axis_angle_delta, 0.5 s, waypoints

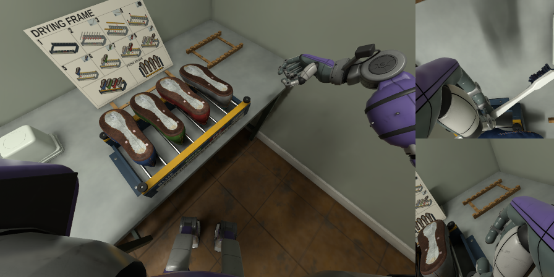R 544 -182 192, -13 81 -57, 99 12 -5, 13, tips 17 27 107, 17 67 108, 6 44 74, -10 40 66. L 154 520 201, 86 -44 -26, 38 19 91, 0, tips 15 -38 124, 20 -53 125, 3 -52 125, -12 -52 121. Base. Head 6 63. Camera 132 6 535, 45 5 -89, 10 -100 0

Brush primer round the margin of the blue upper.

right thumb: 0.0 0.0 0.0; index: 0.0 0.0 0.0; middle: 0.0 0.0 0.0; ring: 0.0 0.0 0.0
left position: 3.1 9.1 -5.8; rotation: -0.40 0.10 0.91 8.9; thumb: 0.4 -3.6 -2.0; index: -0.1 2.4 -1.3; middle: 0.1 0.8 -0.4; ring: 0.0 0.3 -0.1
base: 0.0 0.0 0.0
head: 0.0 -0.1
